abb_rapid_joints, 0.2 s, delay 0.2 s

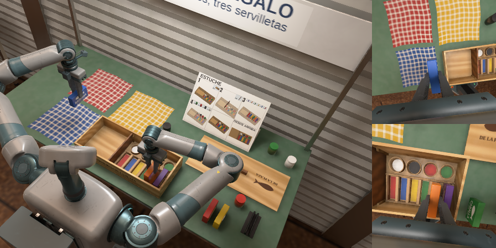R joints 87 23 -88 125 89 -93 103, 443 -37 96, 0 0 -100, -1 -100 0, 27. L joints 122 68 -105 106 105 -101 38, 520 450 266, 0 0 -100, 0 -100 0, 27. Torso joints 694. Base. Camera -221 -472 1390, 59 26 -77, 49 -87 8
T_ROB_R: MoveAbsJ [87.5,22.5,-87.7,125.0,88.6,-92.5,102.9], vmax, fine, tool0;
T_ROB_R: g_MoveTo 27.4;
T_ROB_L: MoveAbsJ [122.1,68.0,-104.8,105.7,105.4,-101.0,37.8], vmax, fine, tool0;
T_ROB_L: g_MoveTo 27.4;
Set_torso [694.0];
Set_base [0.0,0.0,0.0];

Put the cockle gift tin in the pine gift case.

T_ROB_R: MoveAbsJ [87.0,22.6,-88.1,125.2,87.8,-92.3,103.0], vmax, fine, tool0;
T_ROB_R: g_MoveTo 20.4;
T_ROB_L: g_MoveTo 20.7;
Set_base [-0.1,0.0,0.0];
